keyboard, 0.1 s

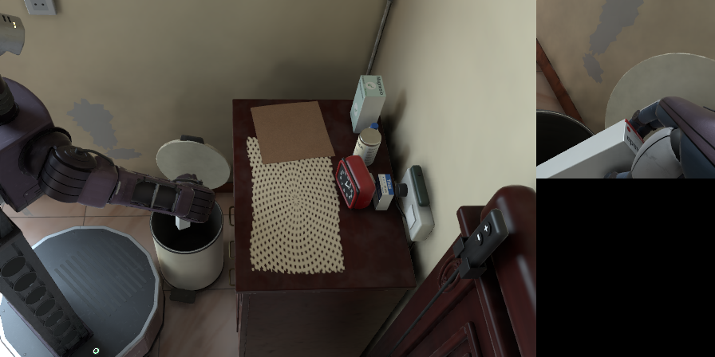R -175 1487 929, 3 99 12, -41 -9 91, 29, tips 12 17 104, 19 57 105, 5 59 105, -8 36 47, -18 35 43. Camera 1954, 5 83 56, 100 -6 0

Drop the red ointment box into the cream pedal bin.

> a1 f14 s2 x15
